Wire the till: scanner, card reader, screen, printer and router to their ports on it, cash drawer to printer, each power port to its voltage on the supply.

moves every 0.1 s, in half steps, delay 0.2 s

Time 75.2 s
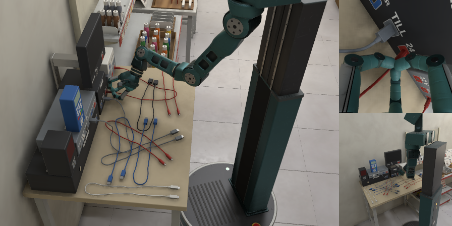C543 R438796599426567506474463589000t500491638i505503633m492505638e531747574

Rt500516487i489494489m520488481
Rt500517487i488493488m521488480
Rt500519485i486492486m523487477
Rt500519484i485491485m524486476
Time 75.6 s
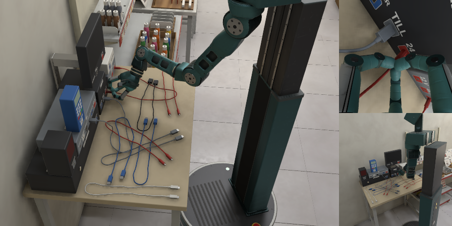C543 R438796599426567506474463589000t500491638i505503634m492505638e531747574

Rt500513489i490494490m517490483
Rt500501495i501501498m504498493
Rt500492499i509505502m494504498
R500500500t500490499i510506503m492505499
Rt500490501m491505501
Rt500496501m496502501
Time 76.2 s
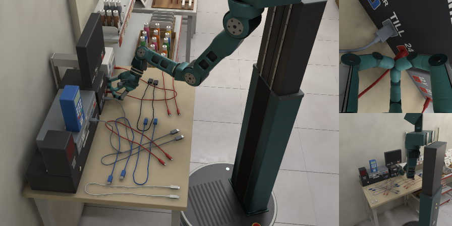C543 R438796599426567506474463589008t500487636i510506634m489506635e531747574

Rt500500501
Rt500502500
R502500499
hold
R504498500
R504498500
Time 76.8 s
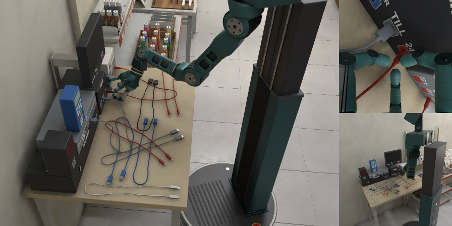C543 R438796599426567506474463589020t500482637i516509636m484509636e531748574

R506494500
R510488498
R521478498
R529468497t500501500i499499500m502499500
